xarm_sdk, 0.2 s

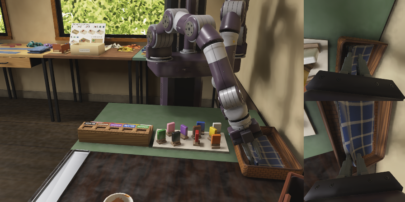R 583 13 48, 20 39 -90, 26 86 44, 18. L 401 77 52, 15 41 -90, 29 85 44, 18. Base. Camera 1214 -479 525, -91 20 -36, 21 98 0
right.set_servo_cartesian([583.5, 12.6, 48.2, 154.0, 4.1, 160.9])
right.set_gripper_position(162)
left.set_servo_cartesian([400.8, 76.6, 52.2, 153.8, 0.4, 160.9])
left.set_gripper_position(163)
base.move(0.0, 0.0, 0.0)

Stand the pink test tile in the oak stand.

right.set_servo_cartesian([582.4, 10.3, 59.0, 154.3, 4.2, 160.4])
left.set_servo_cartesian([398.8, 74.2, 71.1, 155.4, 0.6, 161.9])
left.set_gripper_position(452)
base.move(0.2, 0.0, 0.0)
